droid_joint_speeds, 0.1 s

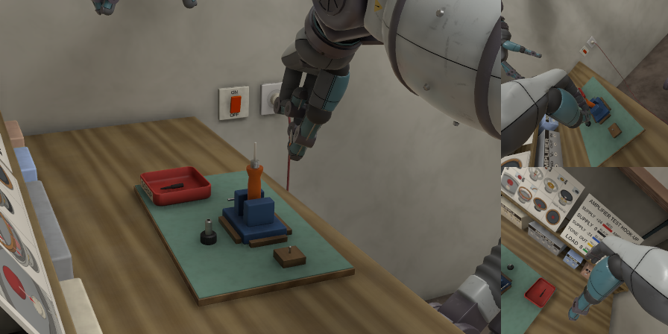R joints 55 136 -24 132 107 -31 29, 535 -449 316, 0 0 -100, 100 0 0, 119, tips 21 -14 152, 30 130 154, 6 130 155. L joints 117 36 -80 129 93 -55 -23, 490 -110 177, 15 -16 -98, 35 93 -10, 0, tips 21 -47 153, 25 -68 155, 9 -55 82. Torso joints 291. Camera 963 510 451, -51 -78 -37, -84 54 2

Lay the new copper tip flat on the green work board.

[0.00, 0.01, 0.00, 0.00, 0.00, 0.00, 0.01, 0.00, 0.000, 0.000, 0.000, 0.000, 0.000, 0.000, 0.000, 0.000, 0.000, 0.13, -0.45, -0.08, -0.04, -0.70, -0.05, 1.10, 1.00, 0.000, 0.000, 0.000, 0.000, 0.000, 0.000, 0.000, 0.000, 0.000, 0.000]
